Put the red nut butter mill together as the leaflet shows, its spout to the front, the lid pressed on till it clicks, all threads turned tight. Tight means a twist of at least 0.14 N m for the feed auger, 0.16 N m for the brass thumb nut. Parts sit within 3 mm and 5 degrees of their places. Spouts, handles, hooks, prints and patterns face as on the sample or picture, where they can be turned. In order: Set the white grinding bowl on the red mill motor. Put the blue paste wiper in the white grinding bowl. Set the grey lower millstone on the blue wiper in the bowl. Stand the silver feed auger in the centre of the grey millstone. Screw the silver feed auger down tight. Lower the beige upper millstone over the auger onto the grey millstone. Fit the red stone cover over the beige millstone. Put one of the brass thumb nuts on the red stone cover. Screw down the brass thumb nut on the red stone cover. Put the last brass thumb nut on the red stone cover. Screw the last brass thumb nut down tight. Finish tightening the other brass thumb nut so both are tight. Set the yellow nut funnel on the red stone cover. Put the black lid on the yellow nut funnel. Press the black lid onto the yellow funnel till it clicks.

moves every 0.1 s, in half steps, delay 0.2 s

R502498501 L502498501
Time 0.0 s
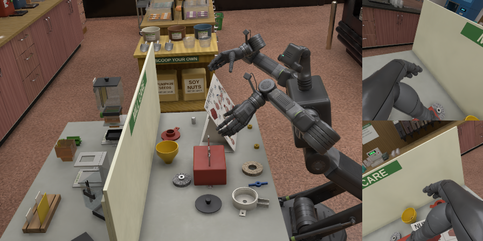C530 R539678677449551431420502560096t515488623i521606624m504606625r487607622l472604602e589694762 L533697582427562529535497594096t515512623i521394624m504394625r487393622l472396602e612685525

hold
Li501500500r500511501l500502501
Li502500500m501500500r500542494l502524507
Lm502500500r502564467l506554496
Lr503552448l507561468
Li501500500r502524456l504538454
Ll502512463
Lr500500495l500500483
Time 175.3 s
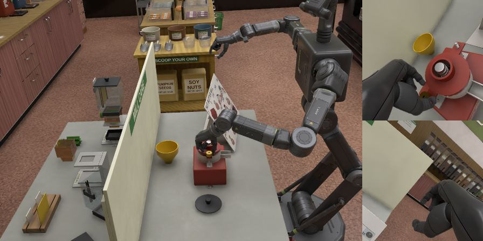C530 R541693764450586498414450497022t515521624i515573625m507543574r490540566l478539560e656668800 L515741592501600500584499446023t522482625i515432625m507456574r490460566l478461559e604706549

L540500493t499498500
L531496530t501500500
L524496547
L526500552
L497500548i502509499
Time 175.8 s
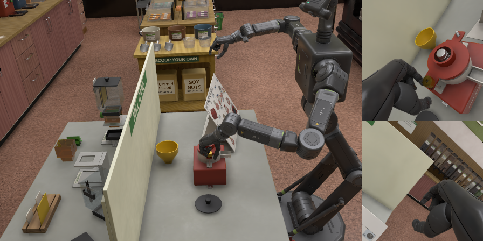C530 R540693763450587498414450497022t515521624i515573625m507543574r490540566l478539560e656668800 L519741587500600499584500446017t514474624i514428626m507456574r490460566l478461559e610705544

L464498536i501506499
L458498506i500501500
L472498470
L477498451
L478498445t493499500
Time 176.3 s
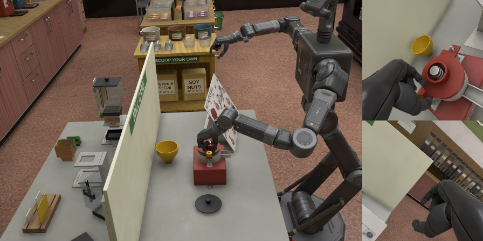C530 R540693764450587498414450497022t515521624i515573625m507543574r490540566l478539560e656668800 L516741596501600500584499445017t518476625i516432625m507456574r490460566l478461559e604707549

L502500446t490494499
L534502458t494493499
L543500492t499498500
L531496530t501500500
L524498547
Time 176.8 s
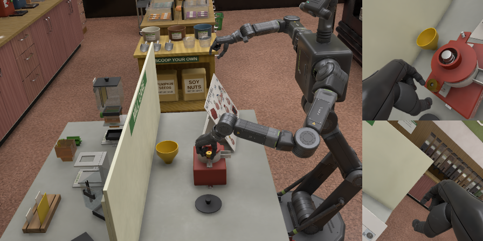C530 R540693763450587498413450497022t515521624i515573625m507543574r490540566l478539560e656668800 L517742586500600500584500446016t514475624i515432625m507456574r490460566l478461559e608705546

L525500554
L497500548i502509499
L464498536i501506499
L459498504i500501500
L472498470
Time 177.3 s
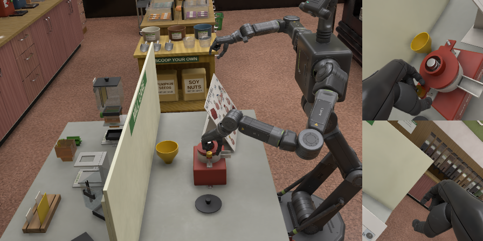C530 R540693764450587498414450497022t515521624i515573625m507543574r490540566l478539560e656668800 L521742595500600500584500446017t515475624i515431625m507456574r490460566l478461559e609706546

L477498451
L478498445
L503500447t490493499e518484476
L533502460t495493499
L541500491t499498500
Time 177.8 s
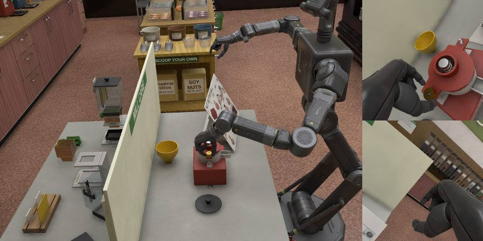C530 R541693764450586498414450497022t515521624i515573625m507543574r490540566l478539560e656668800 L514741590500600500584500446021t518480625i515432625m507456574r490460566l478461559e604706549

L531496530t502500500
L524498547t502501500
L527500553
L514500538i501509499
L492498519i501507499
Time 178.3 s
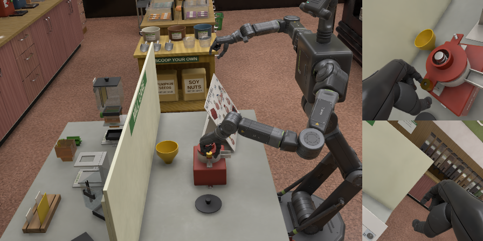C530 R540693763450587498413450497022t515521624i515573625m507543574r490540566l478539560e656668800 L520741590499600500584500446019t515475624i514424626m507456574r490460566l478461559e610705544

L477500492i500501500
L472502473
L481502474
hold
hold
